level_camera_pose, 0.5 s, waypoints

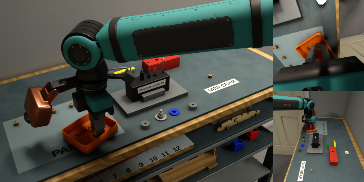R -105 490 561, 0 100 0, 49 0 -87, 22. Camera 520, -1 56 83, 100 2 0
R474623390500600500549500413022

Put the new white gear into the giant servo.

R474614390500600500550500413022
